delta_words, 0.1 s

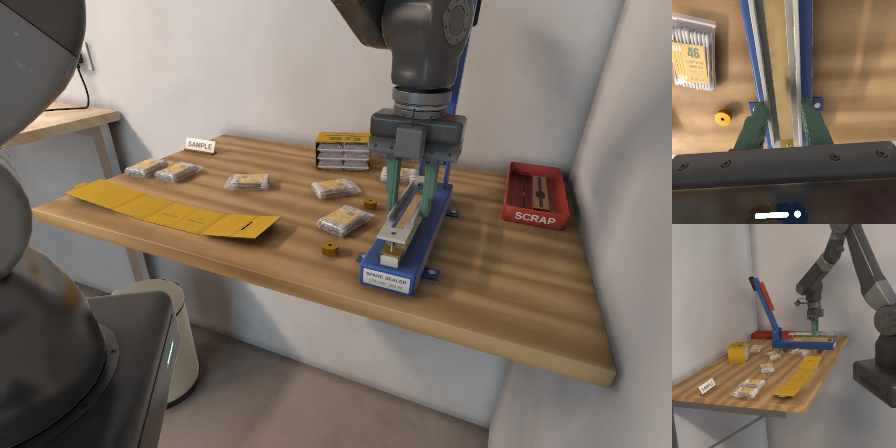R 102 225 479, 0 100 0, 92 0 -39, 35. Base. Camera 309, 0 47 88, 100 -1 0

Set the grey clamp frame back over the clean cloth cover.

R down 4 close 35 B500500500
